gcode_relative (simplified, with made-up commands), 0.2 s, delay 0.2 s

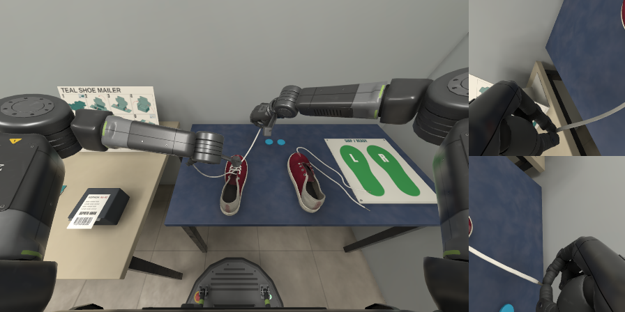R 635 -118 177, 34 -26 -90, 59 81 -1, 0, tips 18 40 107, 19 52 109, 7 44 65, -10 42 57, -22 41 52. L 459 162 161, -3 56 -83, -100 -5 0, 0, tips 15 -39 125, 17 -52 126, 6 -44 65, -10 -42 57, -22 -41 52. Base. Head 0 46. Camera 101 0 602, 66 0 -76, 0 -100 0

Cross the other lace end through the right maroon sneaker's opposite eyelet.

T1 G91 G1 X-0.1 Y-0.6 Z0.0
T2 G91 G1 X-4.6 Y11.4 Z-34.6 A-0.5 B-0.2 C3.7 S0.0
